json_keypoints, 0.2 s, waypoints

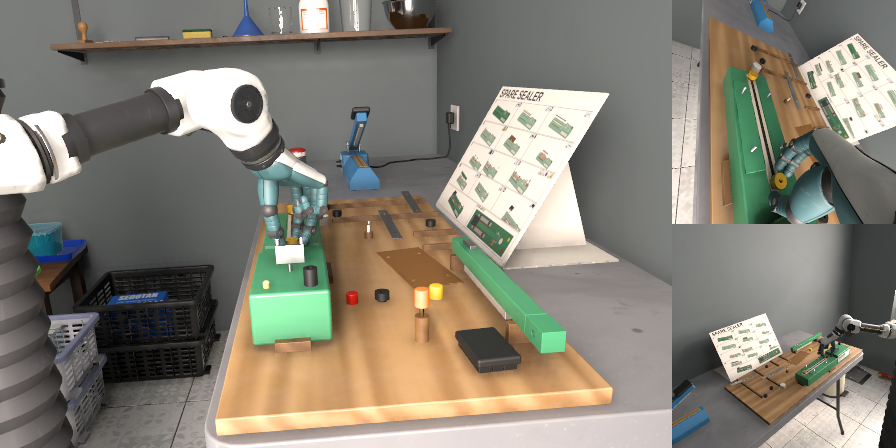R 434 -338 90, 0 -1 -100, 97 25 0, 24, tips 15 27 124, 24 67 125, 7 66 125, -10 40 65, -22 39 59. Base. Camera 29 -969 315, 59 76 -27, 78 -62 -5
{"arm": {"points": [434.5, -336.7, 210.1, 412.7, -343.2, 90.2, 455.6, -332.2, 90.0], "thumb": [14.7, 27.1, 124.5], "index": [23.8, 66.5, 125.1], "middle": [6.7, 66.1, 125.1], "ring": [-9.7, 40.3, 64.6], "little": [-21.6, 39.5, 59.1]}, "base": [0.0, 0.0, 0.000]}

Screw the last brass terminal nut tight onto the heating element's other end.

{"arm": {"points": [434.6, -338.7, 209.7, 416.6, -352.4, 89.7, 451.7, -325.0, 89.6], "thumb": [14.8, 27.2, 124.5], "index": [23.8, 66.3, 125.1], "middle": [6.2, 66.4, 124.6], "ring": [-9.7, 40.2, 66.0], "little": [-21.4, 39.5, 59.2]}}
